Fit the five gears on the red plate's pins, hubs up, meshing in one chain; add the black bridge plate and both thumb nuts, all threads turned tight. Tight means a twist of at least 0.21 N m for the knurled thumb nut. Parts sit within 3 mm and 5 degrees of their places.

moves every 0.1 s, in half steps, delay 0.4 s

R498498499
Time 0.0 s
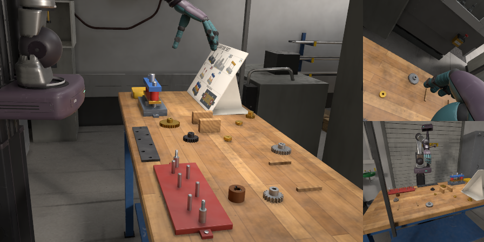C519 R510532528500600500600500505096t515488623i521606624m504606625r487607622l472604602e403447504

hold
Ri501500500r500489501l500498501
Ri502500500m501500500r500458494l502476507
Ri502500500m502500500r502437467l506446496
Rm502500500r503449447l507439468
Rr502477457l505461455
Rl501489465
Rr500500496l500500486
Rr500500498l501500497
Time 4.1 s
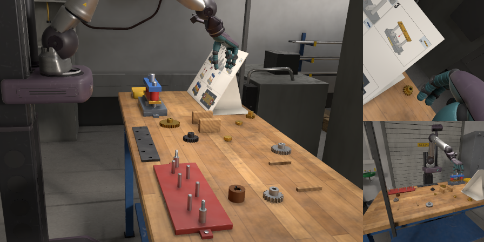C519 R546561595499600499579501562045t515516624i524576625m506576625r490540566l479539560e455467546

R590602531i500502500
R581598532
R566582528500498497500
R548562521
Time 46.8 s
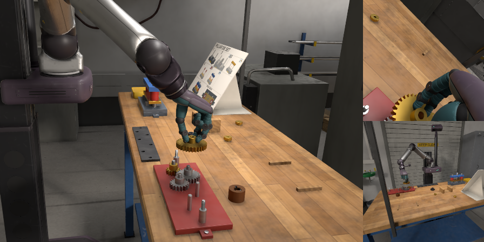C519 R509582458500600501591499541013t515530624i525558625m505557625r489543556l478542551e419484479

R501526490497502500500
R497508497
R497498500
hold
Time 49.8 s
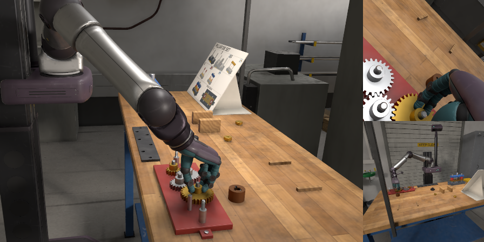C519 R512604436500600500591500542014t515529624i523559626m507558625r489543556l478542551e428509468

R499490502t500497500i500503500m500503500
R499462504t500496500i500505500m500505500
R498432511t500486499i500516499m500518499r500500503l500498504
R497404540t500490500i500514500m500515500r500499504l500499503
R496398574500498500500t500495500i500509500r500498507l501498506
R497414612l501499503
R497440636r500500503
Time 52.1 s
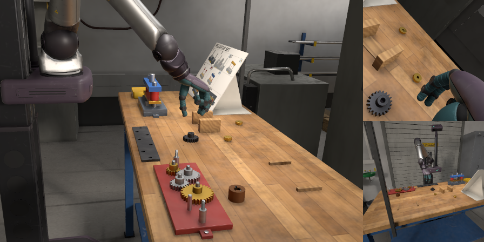C519 R511586530500600499589500546043t515518624i523576626m507576625r490540566l478539559e433469500

R497506500
R497500500500500500500
hold
hold
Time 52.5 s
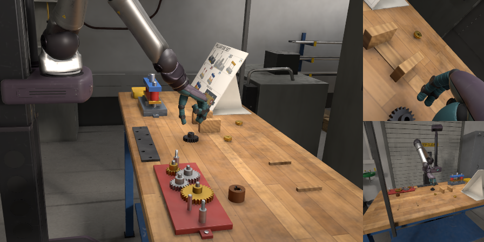C519 R511596538500600500589500546043t515518624i523576626m507576625r490540566l478539559e440475497

R499516502t500505500i500495500m500495500
R499534502
R497544500t500505500i500494500m500495500
R498544499t500504500i500494500m500495500
R498536499t500504500i500494500m500495500
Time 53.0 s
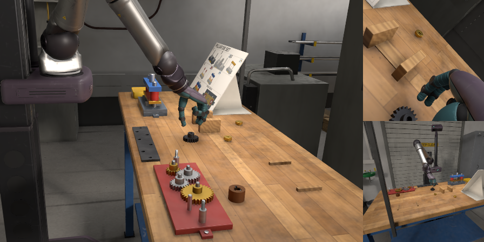C519 R511597538500600500589500546043t515518624i523575626m507575625r490540566l478539559e441476497

R498528499t500504500i500494500m500495500
R499516502t500505500i500494500m500495500
Rt500505500i500494500m500495500
Rt500505500i500494500m500494500
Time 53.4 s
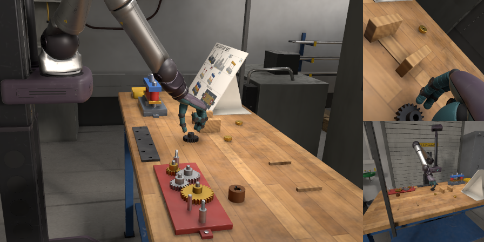C519 R511605538500600500589500546029t515524625i523568626m507568625r490540566l478539559e445483493

Rt500500499i500494500m500494500
R497500500t500502499i500498499m500499499
Rt501511497i499495498m499497498r500500499
Rt502520495i499493497m499494497r500500497l501501498
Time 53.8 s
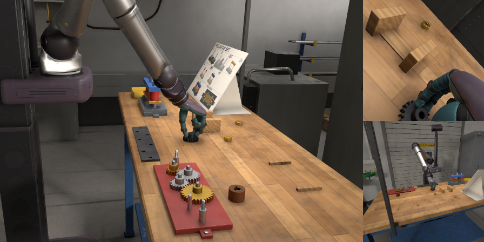C519 R511607538500600500589500546018t515528625i524561626m507562626r490540566l478539559e446484492

Rt502525492i498489496m499491496
Rr500500497l501501497
Ri497488496m500490496r500500497
Rt501515496i498491497m500493497l501500498
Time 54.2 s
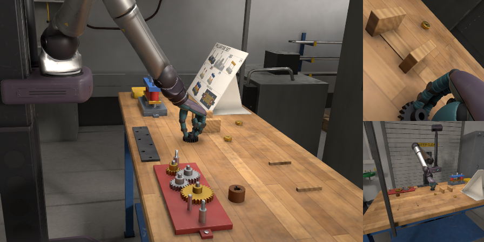C519 R511607538500600500589500546016t515529624i524559626m506560625r490540565l478539559e446485492

Rr500500497l500500498
Ri499492497l500500498
Rt501516495r500501497l500500498
R497492500
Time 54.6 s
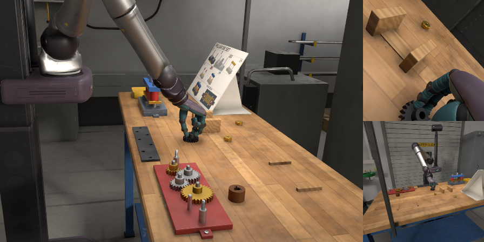C519 R511607538500600500589500546014t515531624i524559626m506560625r490540562l479540556e446485491

R497478500r500501498l500501498
R498454499
R498424496t502518494i498491497m500491496r500501498
R497402479t502517495m500492497l500501499
R495390448t502519494i498490497m499491496r500501499
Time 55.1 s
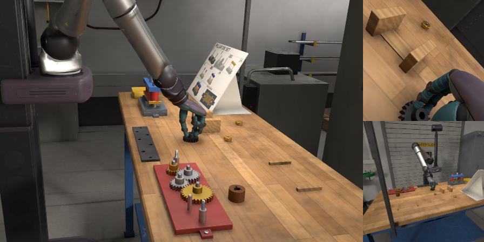C519 R511607538500600500589500546014t515530624i524558625m506560625r490541558l478540553e445484492

R494400410500502500500t503521493i497489496m499490495r500502499e415438521
R492426376t503522493m499489495
R492454357500502500500
R492476349500502500500
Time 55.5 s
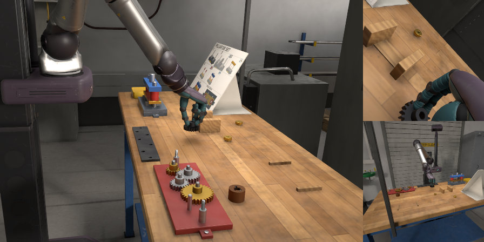C519 R511592535500600500589500546014t515530624i524558626m507561625r490542556l478542551e436472498

R490490345
R490496345500504500500
R492498343
R492498343
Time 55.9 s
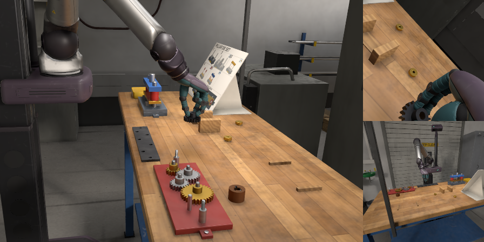C519 R510583515500600500589500545014t515531624i523558626m506560625r490543556l478542551e426468497

R490498345500502500500
R490498345500504500500
R489498343
R490498345
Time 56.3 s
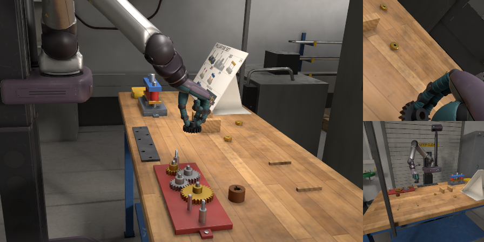C519 R509582485500600500590500544014t515531624i523558626m506560625r490543556l478542551e419475486

R490500345499502502500
R492502346
R492514352497502500500
R493530360498502499500
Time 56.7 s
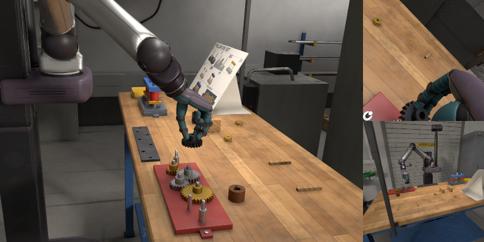C519 R508582458500600500591500542014t515531624i523558626m506560625r490543556l478542551e419484478

R493548387
R494558428
R496550465
R496528489497502500500
